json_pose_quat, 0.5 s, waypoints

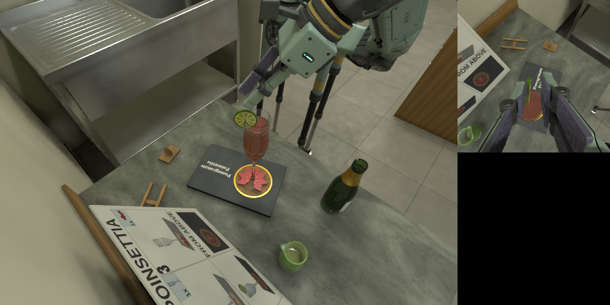R 727 179 1161, 30 -50 -82, -86 -52 1, 19. Base. Camera 1016 352 1434, -47 -38 -80, -59 80 -4
{"arm": {"position": [0.727, 0.179, 1.161], "rotation": [0.151, 0.830, -0.467, 0.263], "gripper": 0.019}, "base": [0.000, 0.000, 0.000]}

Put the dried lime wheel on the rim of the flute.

{"arm": {"position": [0.648, 0.168, 1.173], "rotation": [0.152, 0.841, -0.423, 0.301], "gripper": 0.058}}
